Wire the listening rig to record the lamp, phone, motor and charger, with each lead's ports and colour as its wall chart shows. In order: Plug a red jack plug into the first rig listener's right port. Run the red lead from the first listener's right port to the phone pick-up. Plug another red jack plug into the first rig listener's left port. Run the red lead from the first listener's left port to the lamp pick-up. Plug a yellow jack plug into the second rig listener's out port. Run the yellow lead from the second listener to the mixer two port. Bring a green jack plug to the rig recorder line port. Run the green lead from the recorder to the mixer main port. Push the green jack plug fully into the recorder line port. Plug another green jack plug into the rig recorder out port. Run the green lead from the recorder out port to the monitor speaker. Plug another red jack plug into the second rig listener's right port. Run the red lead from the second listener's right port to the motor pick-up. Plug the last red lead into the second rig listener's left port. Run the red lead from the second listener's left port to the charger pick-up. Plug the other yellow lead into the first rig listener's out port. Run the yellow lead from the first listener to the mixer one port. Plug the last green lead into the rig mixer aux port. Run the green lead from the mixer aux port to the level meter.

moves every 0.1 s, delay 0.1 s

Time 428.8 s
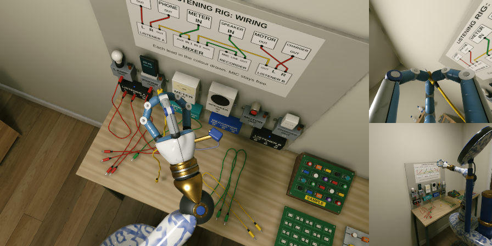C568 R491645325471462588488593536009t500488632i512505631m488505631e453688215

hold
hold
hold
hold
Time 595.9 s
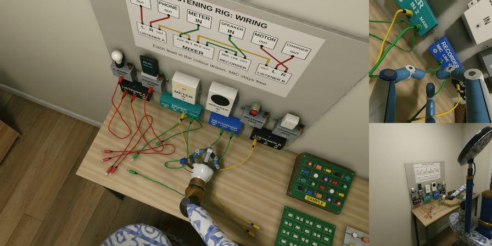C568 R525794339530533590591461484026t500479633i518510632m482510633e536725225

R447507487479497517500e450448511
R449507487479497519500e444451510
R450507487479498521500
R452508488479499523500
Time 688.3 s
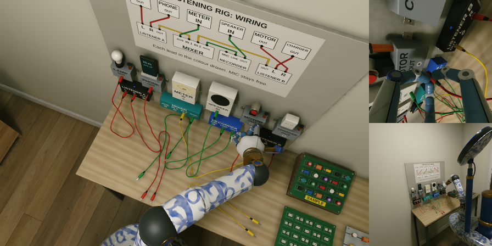C568 R562763346510568573456569443006t500491629i512504633m489504633e486697262

hold
R501501505503501498500
R502501509506502497500
R502501506
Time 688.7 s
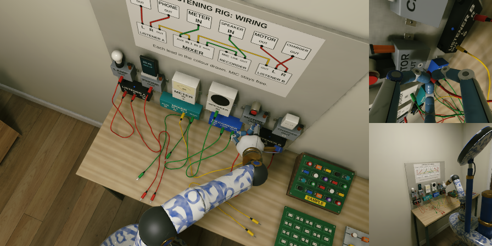C568 R562763347512565575456571445006t500491630i512504633m489504633e486697262

hold
hold
hold
R500501502500497499500
R501502504500494498500
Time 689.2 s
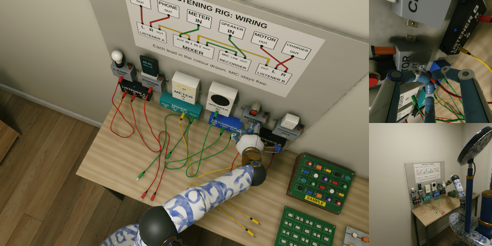C568 R563763348514563576457573447006t500491630i512504633m489504633e487697262

R502502505500495499500
R502501504
R501498503
R501498502i490497493m509497493
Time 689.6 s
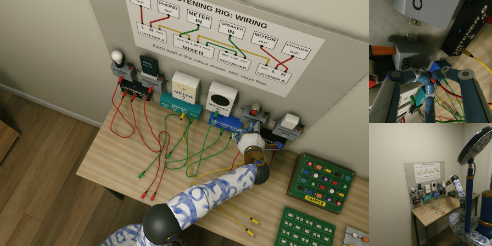C568 R563763350510563577461574445006t500492629i512504633m489505633e489699264

Rm510496493
hold
hold
R499500498502506500500
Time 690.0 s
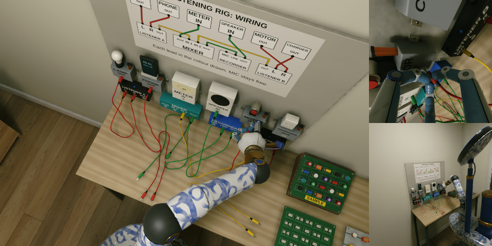C568 R563763350510563577461574445006t500492629i512505633m489504633e489699264

R497500495503510501500i491496493
R497500494502508501500
Rt500501500
R500500500i490496493
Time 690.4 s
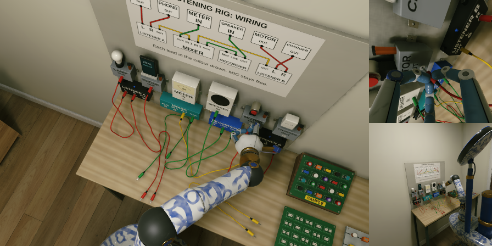C568 R563763349517561578455575451006t500491629i512504633m489504633e486696261

hold
R500499500499499500500
R501499500496495501500
R502500500493492501500
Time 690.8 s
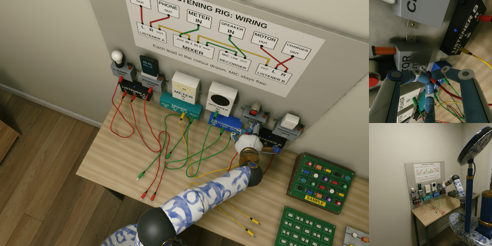C568 R563763349517561577455575451006t500491629i512504633m489504633e486696262

R502500502495494501500
R501500504
R501499503
R501498502
